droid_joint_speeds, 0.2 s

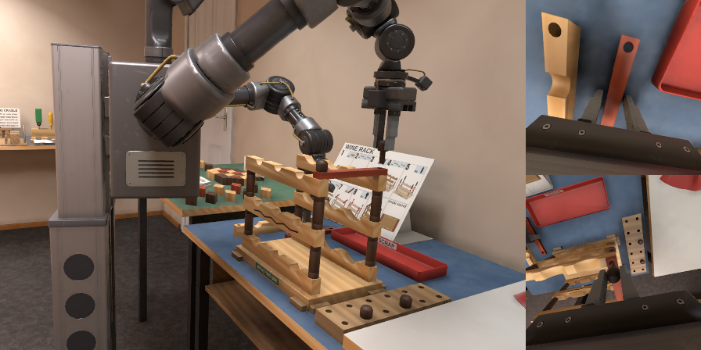R joints 136 23 -122 98 -72 39 -37, 522 -213 344, 0 0 -100, 28 -96 0, 23. L joints 98 18 -128 97 -54 4 3, 523 185 14, 0 0 -100, 28 -96 0, 37. Torso joints 664. Base. Camera 44 -1050 439, 24 95 -19, 97 -24 5

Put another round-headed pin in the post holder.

[-0.10, 0.11, -0.17, -0.14, 0.02, -0.10, -0.28, 1.00, 0.00, 0.00, 0.00, 0.00, 0.00, 0.00, 0.00, 0.60, -0.001, 0.000, 0.000, 0.00]
